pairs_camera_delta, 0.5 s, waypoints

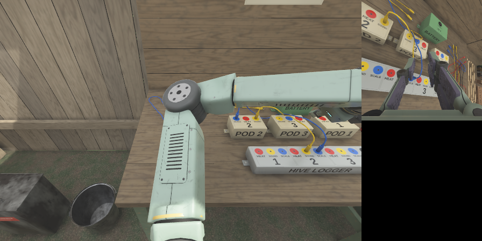R 420 -32 472, 33 7 94, 78 -57 -24, 26. Base. Head 0 40. Camera 502, 0 -76 -64

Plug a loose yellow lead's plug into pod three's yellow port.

position x=-33 y=-38 z=+53 rotation rx=-24.6 ry=-7.4 rz=-19.3 | base forward=+0 left=+0 turn_left=+0.0
